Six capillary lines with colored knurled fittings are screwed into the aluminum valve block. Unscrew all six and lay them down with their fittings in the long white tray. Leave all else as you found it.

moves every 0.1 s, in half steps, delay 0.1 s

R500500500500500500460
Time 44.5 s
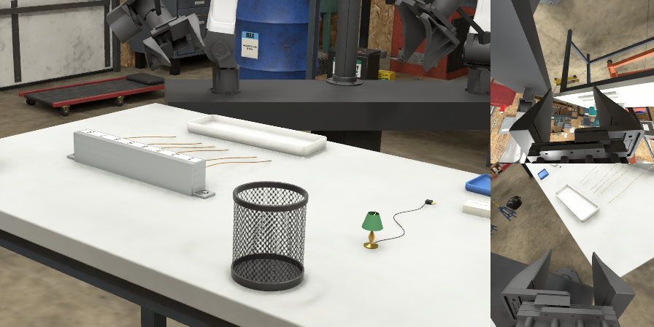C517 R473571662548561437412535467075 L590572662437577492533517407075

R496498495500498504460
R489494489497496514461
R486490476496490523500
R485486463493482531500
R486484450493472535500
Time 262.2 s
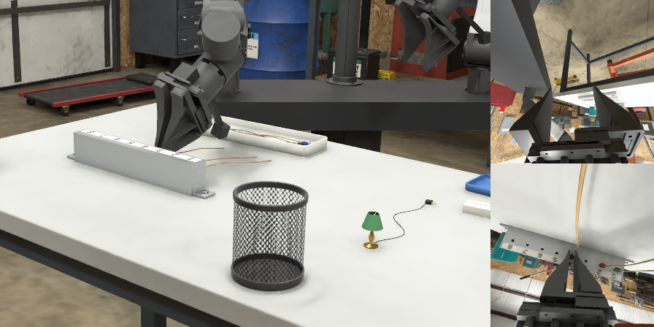C517 R471589549443556441579518441007 L590572662437577492533517407075

R500494500493500494512
R500480500482500483500
R505478502474498474500
R502476504471498466500
R497472499464500459500
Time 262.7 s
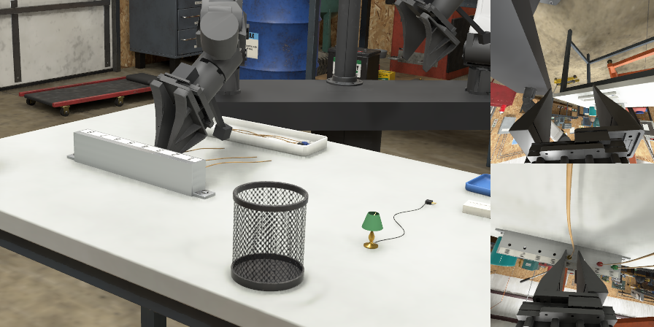C517 R472590549449557436580506441019 L590572662437577492533517407075

R496468495456498451500
R496470495449498443500
R497474497447496437500
R497478499444494432500
R498484501444494432500
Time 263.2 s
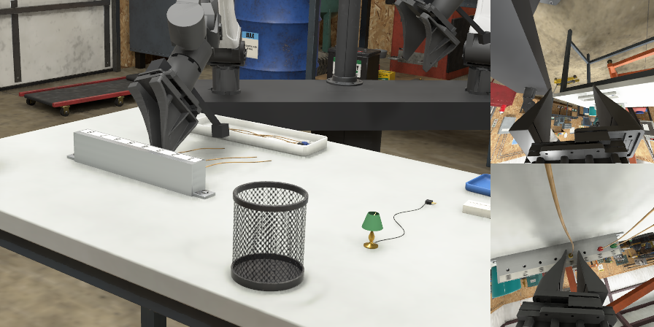C517 R471587549471551419574458448019 L590572662437577492533517407075

R499504503454496441500
R499514503469498456500
R499494492487500488500
R499482487508502519480
R494502491539506553500
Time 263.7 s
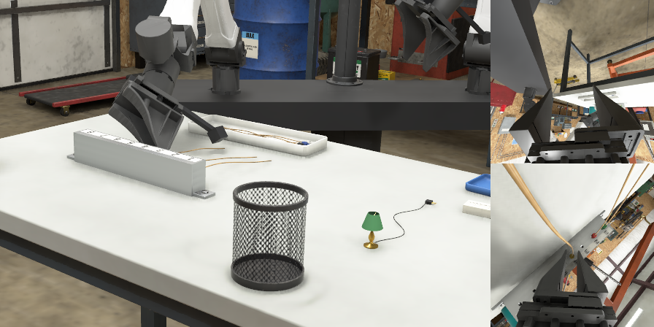C517 R472587548487536408557427463017 L590572662437577492533517407075

R495520493565506581500
R496516495578508602500
R496508495580508606500
R497504497562506585500
R497504499541504554512
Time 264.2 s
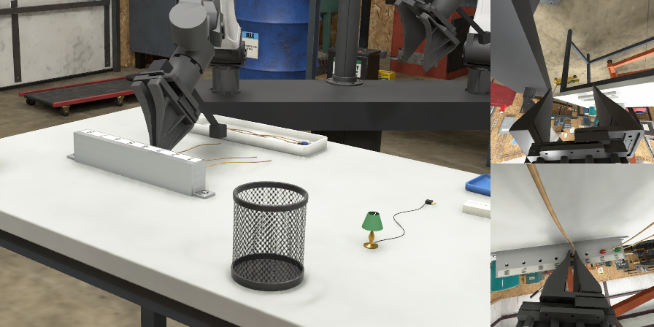C517 R470589548453557433580496440008 L590572662437577492533517407075

R504490498513500521500
R504480500491500495500
R506478500479498480500
R510478503472498468500
R510478503466496458500
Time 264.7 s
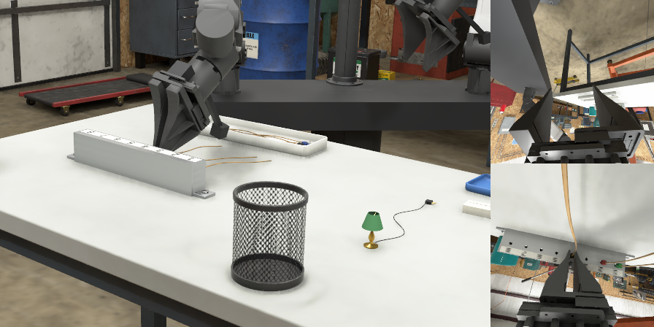C517 R470588548448556436580505440012 L590572662437577492533517407075

R507478501458496450500
R502476499451496442500
R497476499447496437500
R496478500445496434500
R497484499445494434500
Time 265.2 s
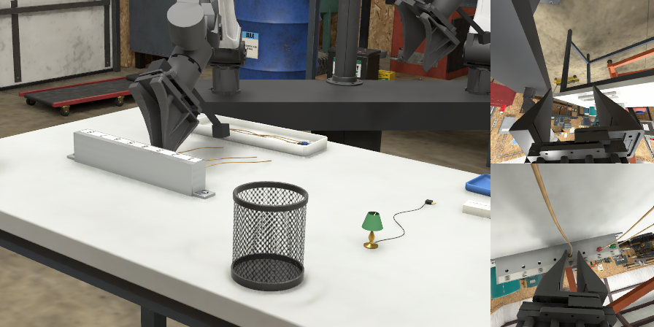C517 R471588549472551418574457448020 L590572662437577492533517407075

R500504500455496443500
R501516502467498455500
R497498493486500486500
R497486488508502519480
R491502493541504554500
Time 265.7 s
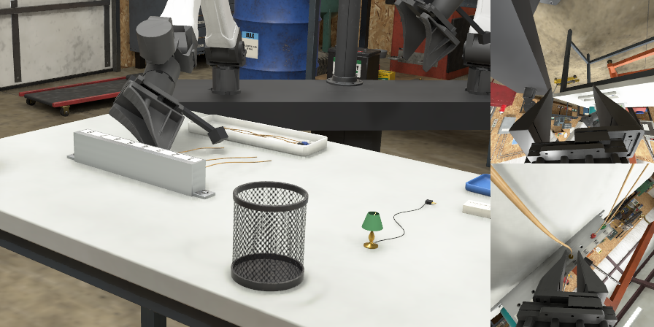C517 R472587548487535407557427464020 L590572662437577492533517407075

R494520496568506583500
R497514497580508601500
R497508497579508604500
R497506499562506585500
R500504500542504556512
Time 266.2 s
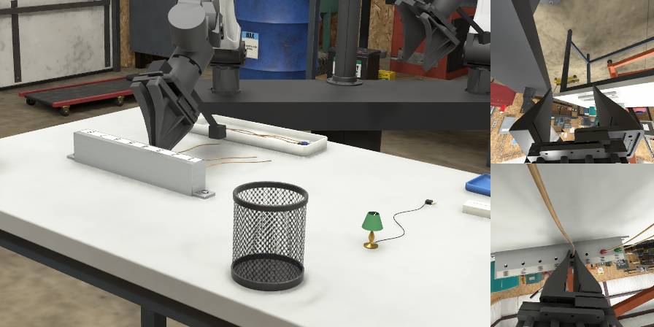C517 R470589548453557432580495440008 L590572662437577492533517407075

R504490500513502521500
R506480500493500494500
R507480501480498478500
R506480504472496468500
R501476502464498459500
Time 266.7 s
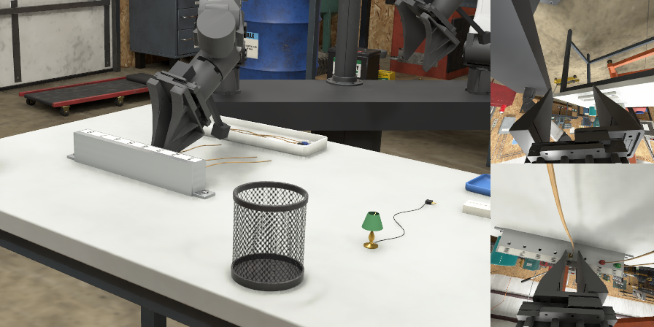C517 R471589548449557436580505440020 L590572662437577492533517407075

R496472500456498451500
R495472498449498443500
R498474501447496437500
R502478499443494434500
R503484501445494434500
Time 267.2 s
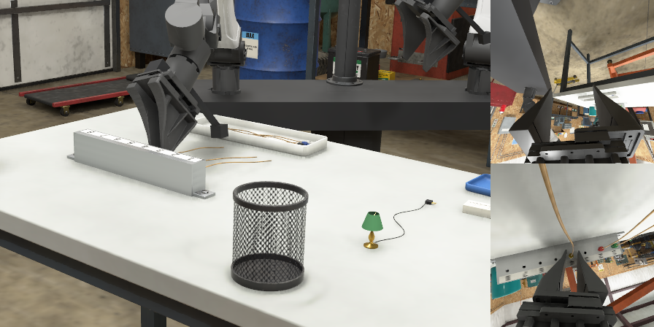C517 R471588549471550419574457448020 L590572662437577492533517407075

R502502504455496443500
R498510505469498454500
R495490498485500484500
R494478491504502516480
R490502496535504550500
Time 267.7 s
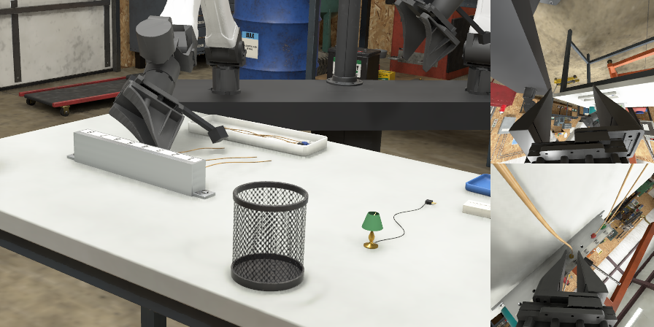C517 R472587549487536407557426464020 L590572662437577492533517407075

R492518497561506577500
R495518498575508595500
R496514500577508598500
R497512503568506587500
R498514505554504569500
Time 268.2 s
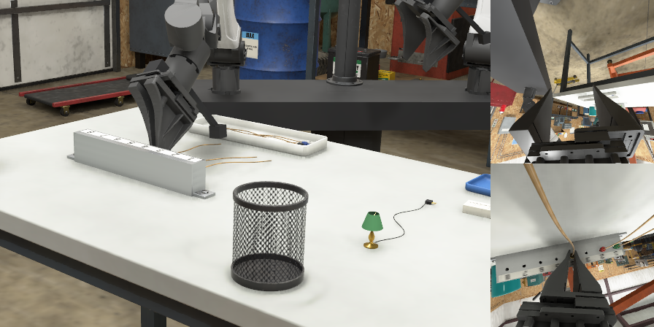C517 R471589548457556430580488441007 L590572662437577492533517407075

R502512504534502542500
hold
hold
hold
hold
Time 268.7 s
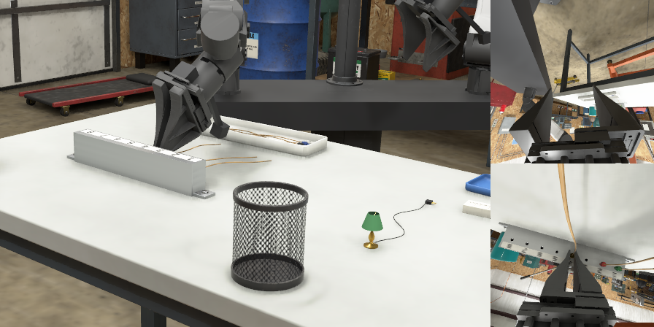C517 R471589549443556440579517441007 L590572662437577492533517407075

hold
hold
hold
hold
hold
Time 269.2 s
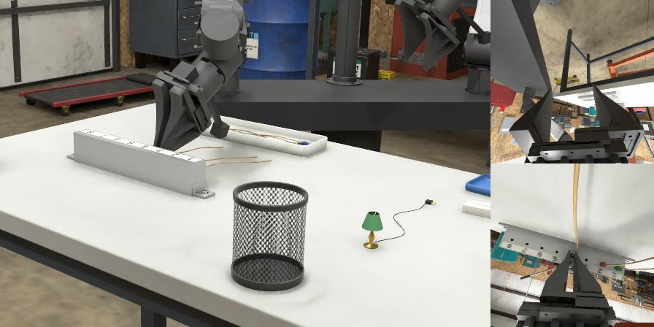C517 R471589549443556440579517441007 L590572662437577492533517407075

hold
hold
R501494502495500493512
R500478500485500484500
R505476502476498473500
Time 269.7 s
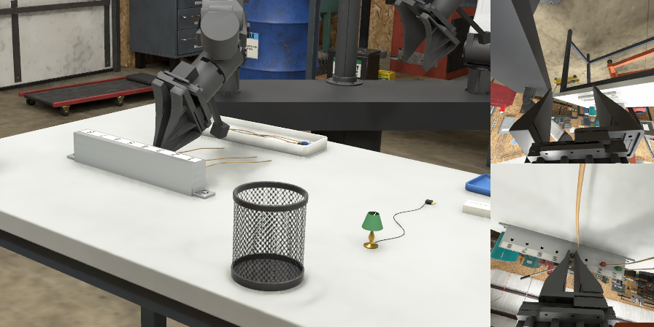C517 R470589548443556440579515440019 L590572662437577492532517407075

R503476503471498466500
R496474502464500459500
R495472498456498451500
R497474497449498443500
R499476498445496438500
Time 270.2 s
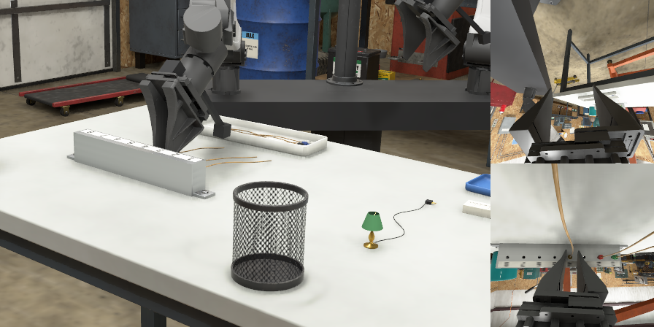C517 R471588549461556427579480442019 L590572662437577492533517407075

R502480499443494434500
R503486501445494434500
R501506502456496440500
R499516503469498456500
R498498494486500486500
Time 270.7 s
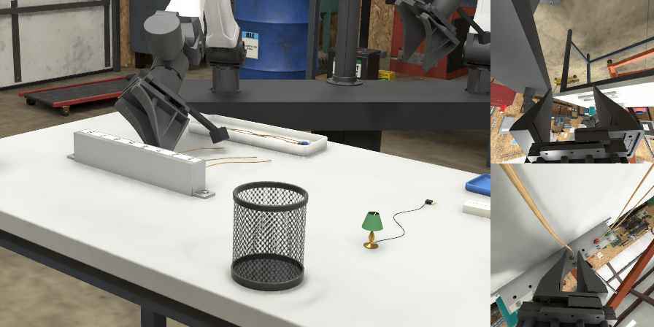C517 R472588549486539409559430460019 L590572662437577492533517407075

R496486491508502519480
R493506492540506555500
R493522494568506583500
R496516495581508603500
R496508495580508606500
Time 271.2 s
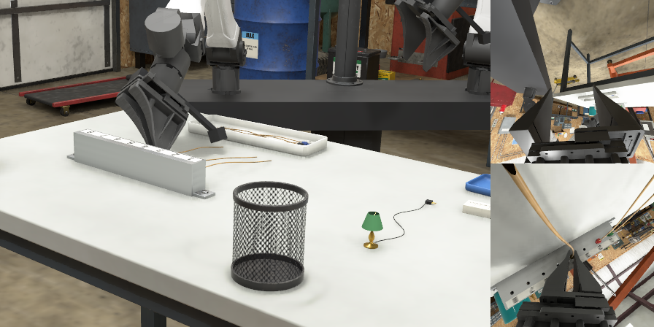C517 R471589548472551419574458448008 L590572662437577492533517407075

R497504497562506583500
R500502500541504554512
R506490500513500521500
R506478500491500495500
R507480501480498478500
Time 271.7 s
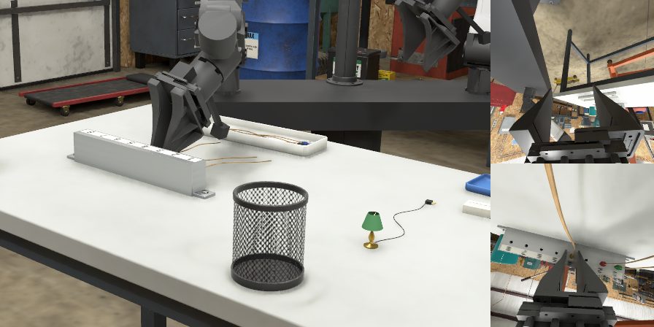C517 R470589549444556439579513440020 L590572662437577492533517407075

R508480503472498468500
R501476502464496459500
R497472499456498451500
R496472500451496442500
R497474499446496436500
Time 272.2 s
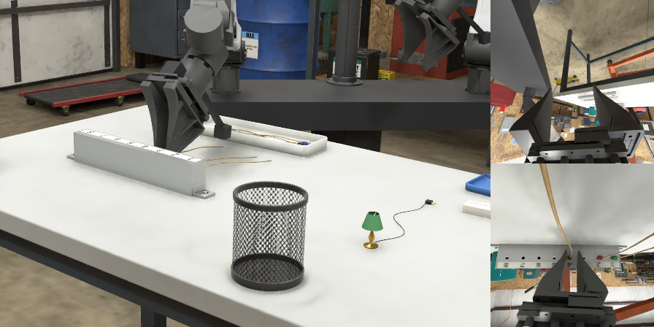C517 R471588549461556427579480442020 L590572662437577492533517407075

R500478500443494434500
R502484499445494434500
R503502503455496443500
R502512504469498456500
R498494494486500486500
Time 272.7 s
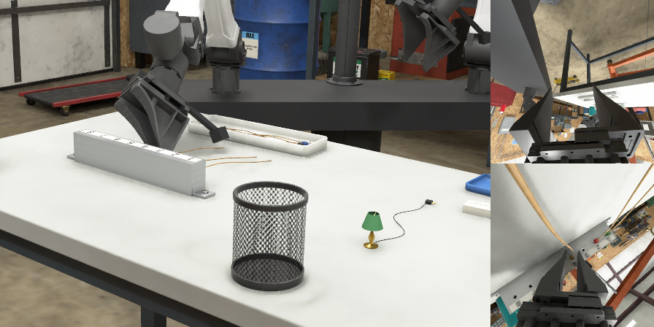C517 R472588549486539409559430461020 L590572662437577492533517407075

R495482489508502519480
R491502493539506553500
R496514495565506581500
R496512495581508603500
R493506494580508606500
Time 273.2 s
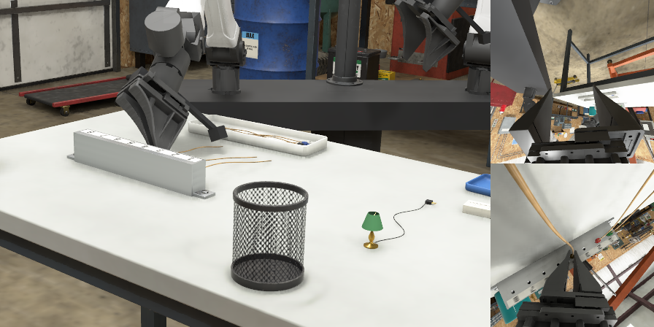C517 R472589549472551419574458448008 L590572662437577492533517407075

R495502498562506585500
R497502499540504555512
R503490497513500521500
R503478497491500495500
R504478498481498480500
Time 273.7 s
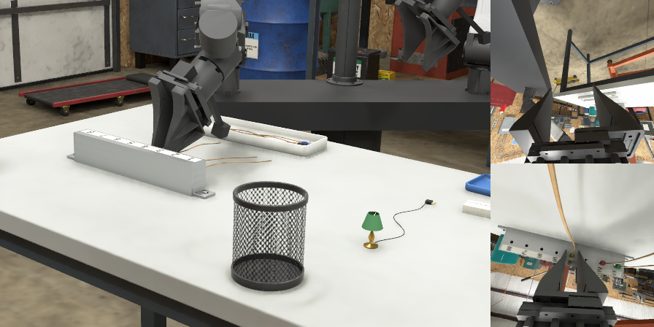C517 R470589549444556439579513440020 L590572662437577492533517407075

R505480502472498468500
R502478504465498460500
R500474500456498451500
R497472497451496442500
R498472496446494436500
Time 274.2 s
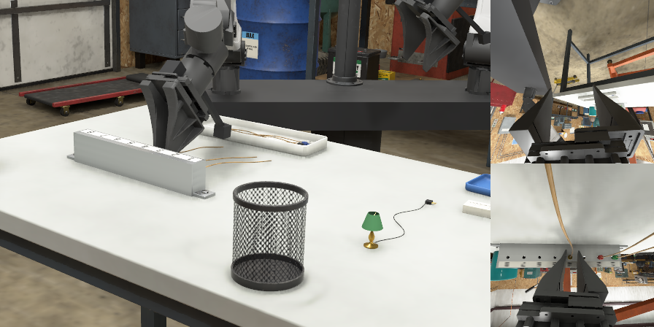C517 R472588549460556427579480442020 L590572662437577492533517407075

R499478498443494433500
R503486501445494434500
R502506504455496443500
R498516505469498454500
R496496495485500484500
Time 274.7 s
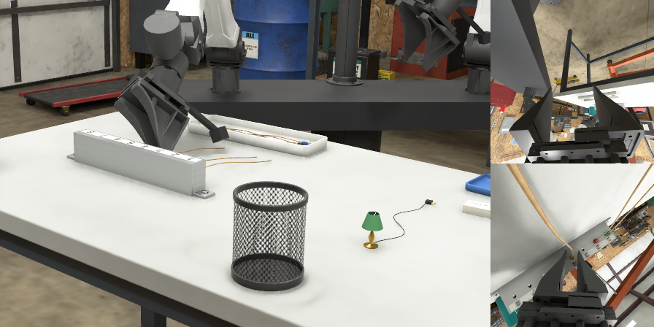C517 R472588549486539409560430461020 L590572662437577492533517407075

R496484491506502515480
R493504494535506550500
R495522498561506577500
R495520498575508595500
R494516496577506598500
